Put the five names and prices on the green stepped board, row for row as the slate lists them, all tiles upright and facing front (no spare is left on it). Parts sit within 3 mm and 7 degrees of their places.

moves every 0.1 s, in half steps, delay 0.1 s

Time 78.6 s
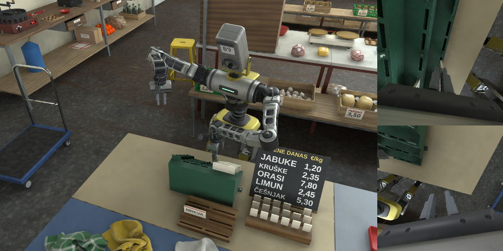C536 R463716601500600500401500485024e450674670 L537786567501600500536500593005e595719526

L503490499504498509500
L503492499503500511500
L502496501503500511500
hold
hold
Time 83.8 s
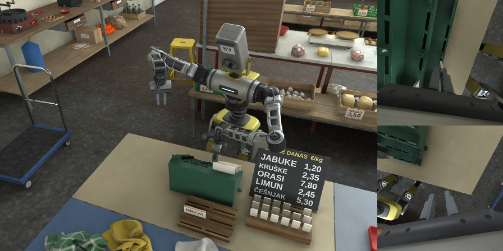C536 R463716601500600500401500485024e450674670 L538786567488599505535500594005e603721525

L500516504498500499500
L498518504
L500518500
L500518500
L500518500
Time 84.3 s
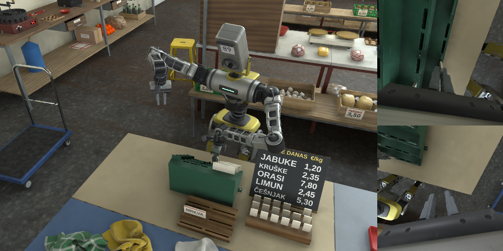C536 R463716601500600500401500485024e450674670 L537790568489599504535500594005e603723526

L500518500
L500524500
L500526500501500498500
hold
hold
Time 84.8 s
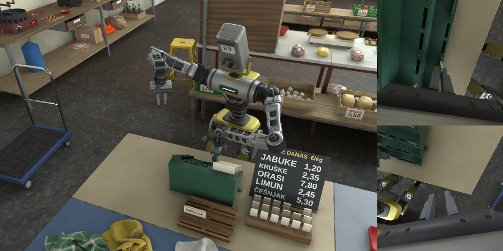C536 R463716601500600500401500485024e450674670 L537790568488599504535500594005e603723526

L500508500500500500500
L500494500
L500480500
L502472501
L500478500
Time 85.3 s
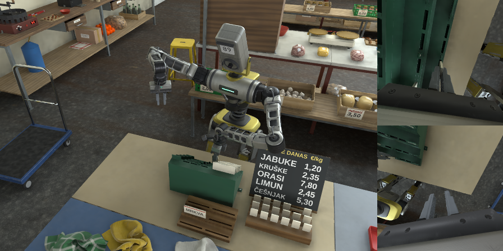C536 R463716601500600500401500485024e450674670 L538787568488599504535500594005e603722525

L499488497
L499496497501500498500
L501502498
hold
L500502500
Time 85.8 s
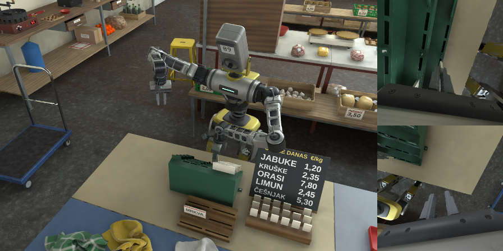C536 R463716601500600500401500485024e450674670 L538785568489599505535500594005e603721525

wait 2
L497508496
L497518494
L498520495
L499518497499500502500
L500518500
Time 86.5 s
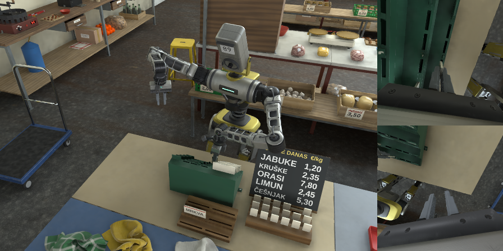C536 R463716601500600500401500485024e450674670 L537789567488599505535500594005e603723526

L502518501
L500518500
L500524500
hold
hold
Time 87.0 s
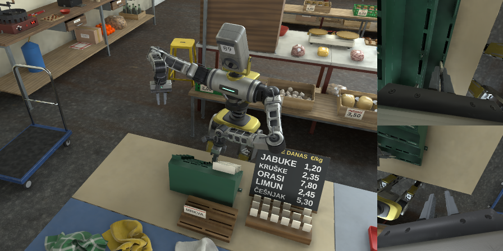C536 R463716601500600500401500485024e450674670 L537790567487599504535501594005e603723526

L500510500e496496498
L500494500500500500500e497490496
L500482500
L501472503
L501478503
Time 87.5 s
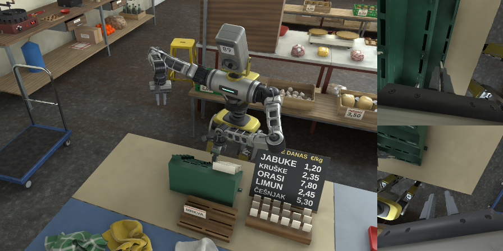C536 R463716601500600500401500485024e450674670 L537788567487599504535501594005e603722525

L501488503
L501496503501500498500
L501502503
hold
L502502501
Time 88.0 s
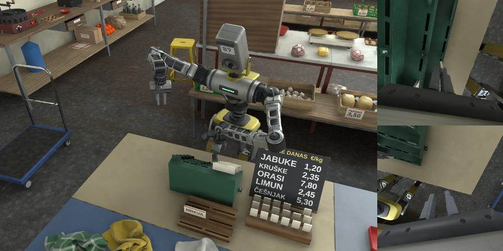C536 R463716601500600500401500485024e450674670 L537786567488599504535500594005e603721525

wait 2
L499512502
L497522501
L497524501
L500520500
L500518500
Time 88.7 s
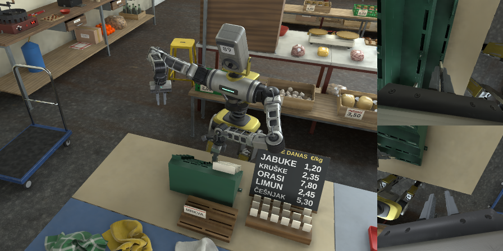C536 R463716601500600500401500485024e450674670 L537790568488599504535500594005e602723526

L500518500
L502518501500500500500
L502512501
hold
hold
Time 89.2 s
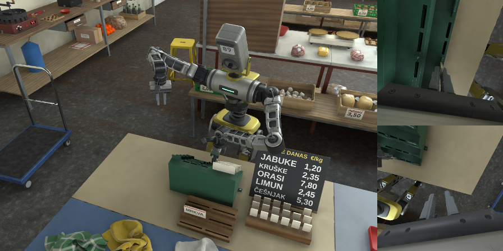C536 R463716601500600500401500485024e450674670 L537794568487599504535501594005e603725526

hold
L502502501500500500519
hold
hold
hold
L498494499
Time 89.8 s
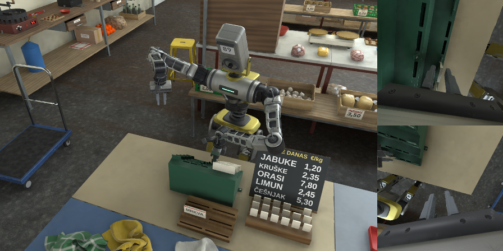C536 R463716601500600500401500485024e450674670 L537794568487599504535501594024e603725526

L499484497
L501460498
L501428498
L508400486501500498500
L519386465e534426484
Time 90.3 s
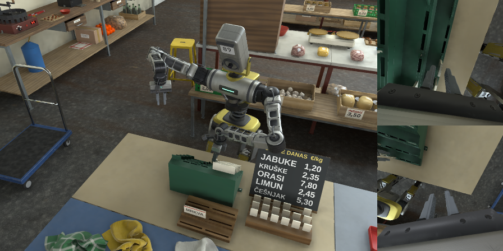C536 R463716601500600500401500485024e450674670 L537782567487599504535501594024e604718524

L536380438499500497500e560424489
L552378412498500495500e586428496
L562390397498500495500
L565410392498500495500
L564442389498500495500
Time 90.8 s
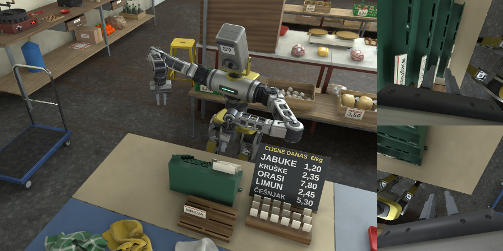C536 R463716601500600500401500485024e450674670 L548753549490599503535501594024e621702523

L565480387499500493500
L565520387499500493500
L564560389497500494500
L564592389497498494500e539522516
L564614389497498494500e527522512
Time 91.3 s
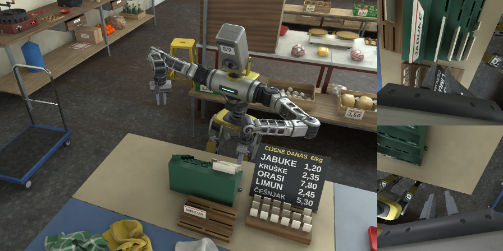C536 R463716601500600500401500485024e450674670 L567754516495600502535499594024e641704529

L564620394496500495500
L560614401496500495500
L546588423497500496500
L527556453497500496500
L511528479
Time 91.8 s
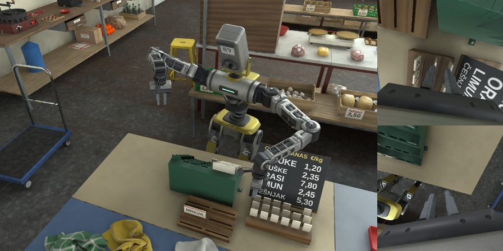C536 R463716601500600500401500485024e450674670 L582781492499600501535499594024e641710529

L504510493
hold
hold
L500520500
L501538498
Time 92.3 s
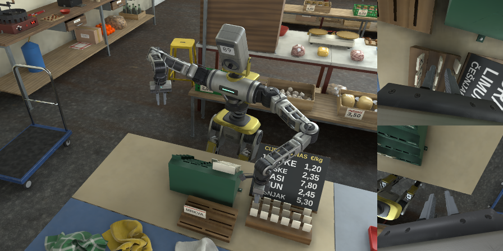C536 R463716601500600500401500485024e450674670 L582783490500600500535500594024e640711529

L501542498
L500534500
L499524502
L500512500500500500476
L500504500
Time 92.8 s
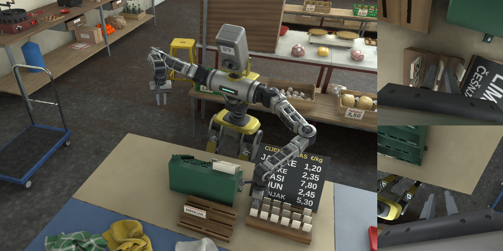C536 R463716601500600500401500485024e450674670 L583792490500600500535500594024e639714529

L500502500
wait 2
L500500500
L500496500
L500488500
L500474500
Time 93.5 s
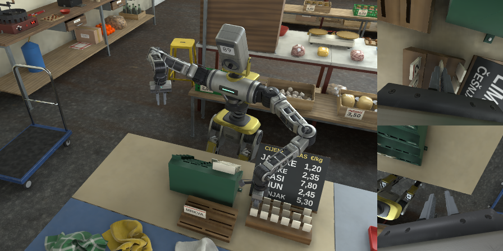C536 R463716601500600500401500485024e450674670 L583792490500600500535500594005e639714529

L500444500
L500412500
L499390502e514460503
L497380505e509456500
L483378523
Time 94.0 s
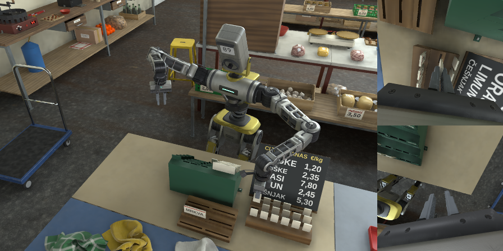C536 R463716601500600500401500485024e450674670 L583774490500600500535500594005e642708530

L469384545
L450400568
L436424588
L429458598
L427484602
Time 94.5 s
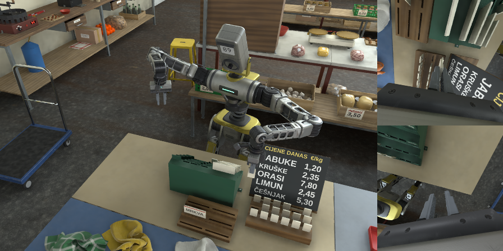C536 R463716601500600500401500485024e450674670 L571744507500600499535501594005e638699528

L427498602e449492481
L428502600e441486482
L428502600
L428502600
L428500600
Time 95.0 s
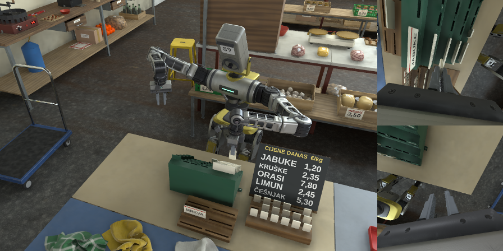C536 R463716601500600500401500485024e450674670 L553743532500600500535500594005e624697524

L429502603
L430512601
L429530598e394500511
L435562592
L441592580
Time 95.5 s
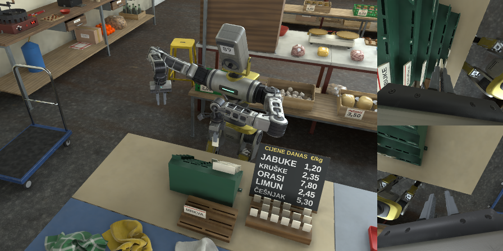C536 R463716601500600500401500485024e450674670 L532748562500600500535500594005e590698525

L462614554
L479620527
L493616510
L499602502
L501568498
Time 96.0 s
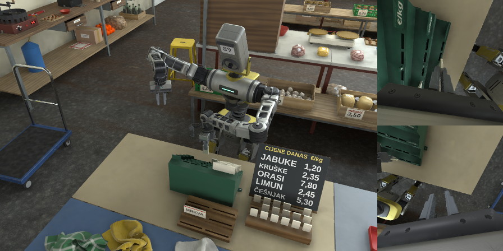C536 R463716601500600500401500485024e450674670 L525775572500600500535500594005e581712529

L501536498
L500514500
hold
hold
L499512497500502500500
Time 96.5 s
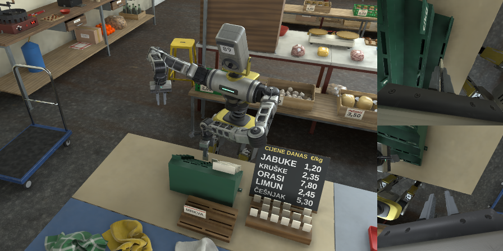C536 R463716601500600500401500485024e450674670 L525785572500600500535500594005e581717530

L499522497e499506502
L501524498500502500500e496504503
L500520500
L500518500
L500518500
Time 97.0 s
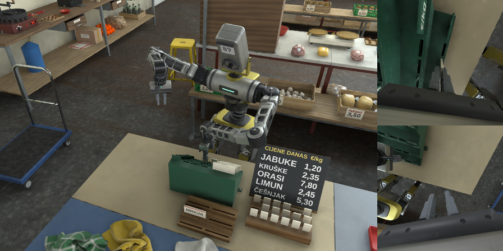C536 R463716601500600500401500485024e450674670 L525790572500600500536500593005e581719530

L500514500
L500510500
L500506500
hold
hold
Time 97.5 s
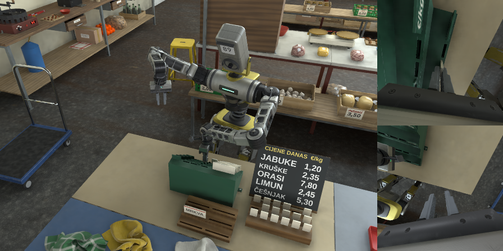C536 R463716601500600500401500485024e450674670 L525793572500600500536500593005e581720530

L500502500500500500519
hold
L500502500
hold
L500494500
L500486500
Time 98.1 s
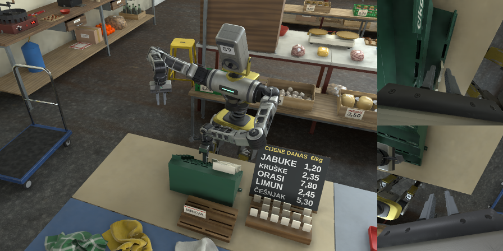C536 R463716601500600500401500485024e450674670 L525793572500600500536500593024e581721531

L500462500
L501428498
L513402489
L530390473
L553402456
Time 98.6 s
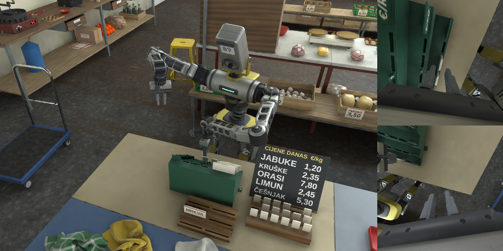C536 R463716601500600500401500485024e450674670 L526779571500600500536500593024e583713528

L574432438e596454474
L588462425e621468479
L595486421
L595498421
L593502421
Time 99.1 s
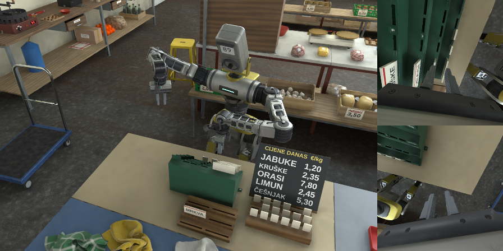C536 R463716601500600500401500485024e450674670 L548763552499600500536500593024e618703523

L593502421
L595500421
L595500421e604492543
L593500421
L592500422498498499500
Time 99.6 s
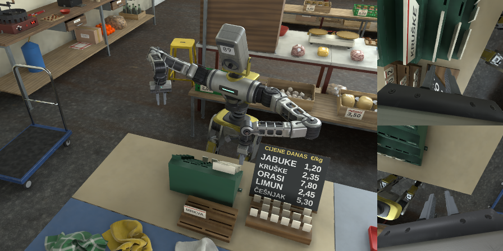C536 R463716601500600500401500485024e450674670 L571763533499600501536500593024e643703530

L594502423
L593502421
L593504421
L593524421
L592554422
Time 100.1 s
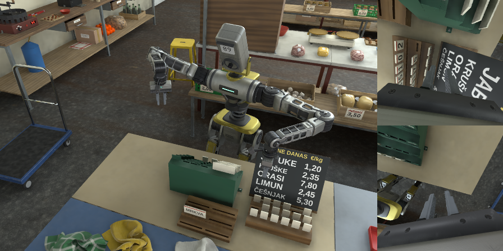C536 R463716601500600500401500485024e450674670 L599764509499600500535500594024e663703545

L588578425
L583592431
L563582446
L536554467
L515524485
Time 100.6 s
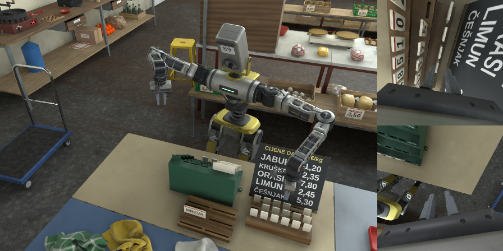C536 R463716601500600500401500485024e450674670 L620784491500600500535500594024e663706544

L505508496
hold
hold
hold
hold
L497518501
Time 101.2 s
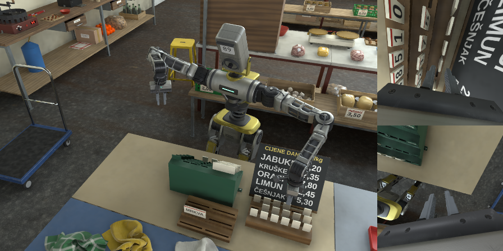C536 R463716601500600500401500485024e450674670 L621786490500600500535500594024e662706544

L497536501
L499542502
L499536502
L500524500
L500512500500500500476
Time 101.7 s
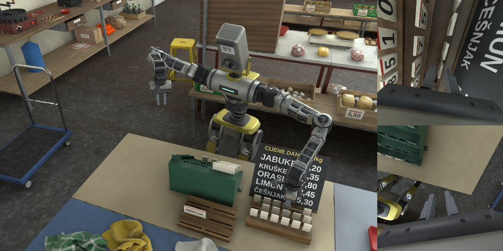C536 R463716601500600500401500485024e450674670 L621794490500600500535500594024e660708542

hold
hold
hold
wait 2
L500496500
L500488500
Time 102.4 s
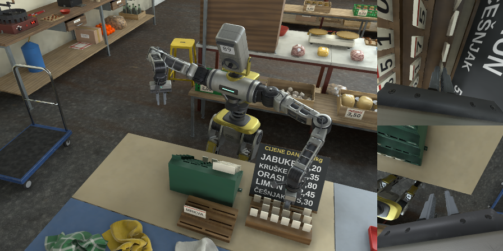C536 R463716601500600500401500485024e450674670 L621795490500600500535500594005e660708542

L500474500
L500444500
L498412499
L500390500
L495382504
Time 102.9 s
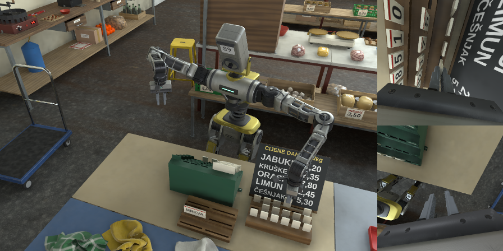C536 R463716601500600500401500485024e450674670 L621780490500600500535500594005e664705546

L479386518
L460400533
L434430551
L415462565
Re501500498 L408486573e480492478
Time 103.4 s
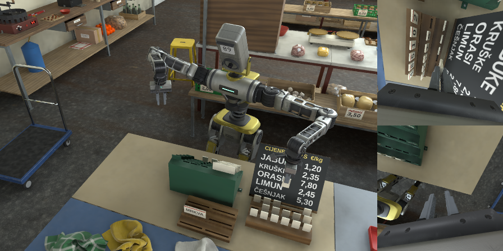C536 R463716601500600500401500485024e450674670 L610755499500600499535501594005e664702546

L407498575
L407500572
L406502574
L406502574
L407500575e432492454
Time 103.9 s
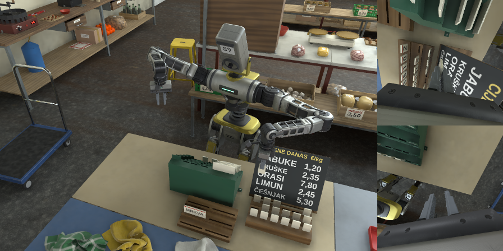C536 R463716601500600500401500485024e450674670 L585754519500600500535500594005e653701536

L407500575e423486454
L407500572
L407500572
L407500575
L407500575
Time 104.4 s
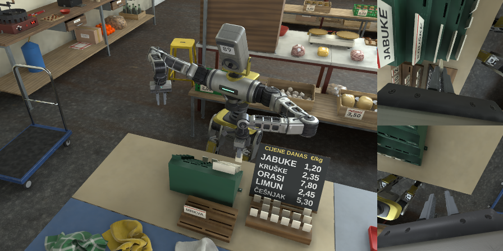C536 R463716601500600500401500485024e450674670 L562754538500600500535500594005e633699526

L407500572
L406500574e378492495
L407500575e378490507
L407500575e379492519
L408504573
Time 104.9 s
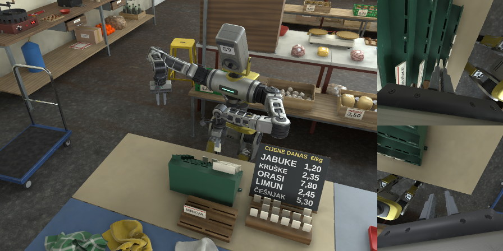C536 R463716601500600500401500485024e450674670 L536754558500600500535500594005e599697523

R500500500 L416520568
L425542559
L449576540
L473602520
L490610506
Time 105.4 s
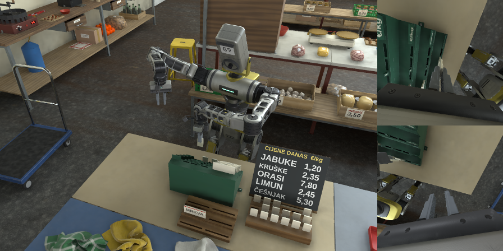C536 R463716601500600500401500485024e450674670 L515766576501600500535500594005e572706533

L497600501e495552509
L502568501e496530507
L503536499
L501514498
hold
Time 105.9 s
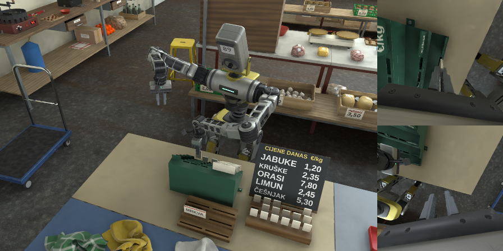C536 R463716601500600500401500485024e450674670 L514785576500600500535500594005e571714534

hold
hold
L501512498
L501524498
L500526500
L500520500
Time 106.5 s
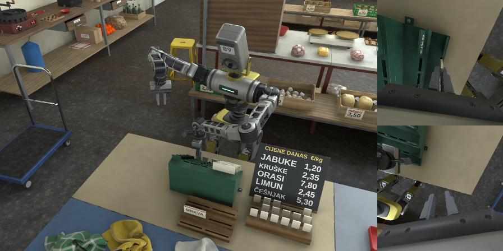C536 R463716601500600500401500485024e450674670 L515789576500600500535500594005e571716535

L502518501
L503518499
L501516498
L501512498
hold
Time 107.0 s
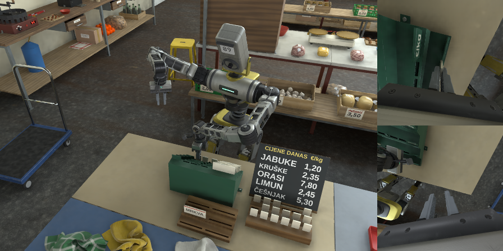C536 R463716601500600500401500485024e450674670 L515793576500600500535500594005e571719535

hold
L500504500500500500519
hold
hold
hold
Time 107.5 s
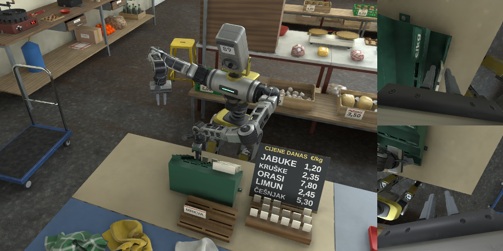C536 R463716601500600500401500485024e450674670 L515794576500600500535500594024e571719535

L500494500
L500484500
L501460498
L501426498
L512400491e514442483
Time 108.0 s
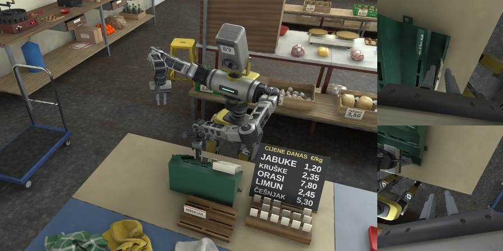C536 R463716601500600500401500485024e450674670 L515785576500600500535500594024e572714534

L529386475e538430471
L552390453
L572404434
L585432423
L591466420
